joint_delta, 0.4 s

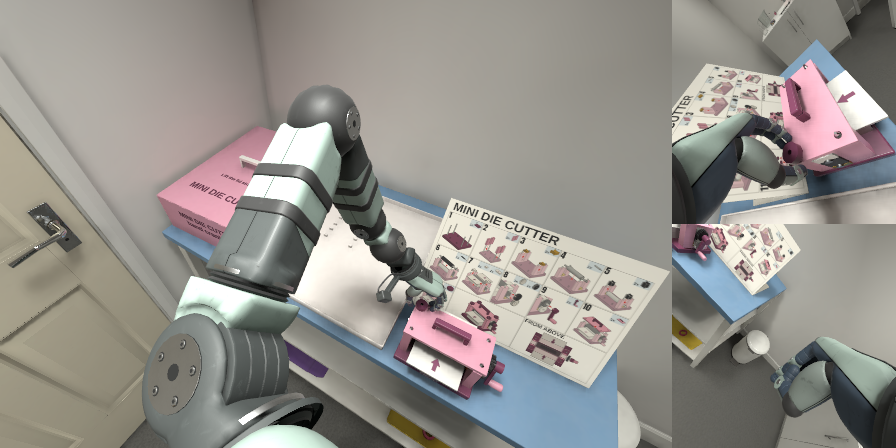R joints 148 23 -52 119 -48 -7 -61, 392 -412 243, -1 0 -100, 94 35 -1, 0, tips 18 37 68, 15 38 104, 5 37 62, -9 34 56. L joints 123 32 -3 109 -23 2 -74, 470 245 120, 1 0 -100, -71 71 -1, 34, tips 13 -16 105, 20 -63 105, 6 -62 105, -8 -34 55. Torso joints 839. Base. Head 54 46. Camera 101 65 754, 41 57 -72, 81 -58 0

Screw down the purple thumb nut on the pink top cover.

Rt501500500i499501500m500500500r500500500 L500498501500500500499489t500495500i500507501m499506500r500500500 B500500500 E500500
